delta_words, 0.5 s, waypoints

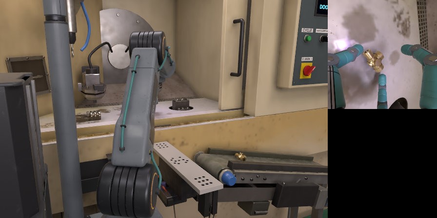R -116 241 1171, -46 74 48, 37 -34 87, 80, tips 0 -48 147, 41 24 147, -42 24 147. Camera 1238, 0 22 98, 100 0 0

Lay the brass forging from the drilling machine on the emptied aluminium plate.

R left 4 down 9 away 5 tipaway 0 close 8t500506500i495497500m505497500
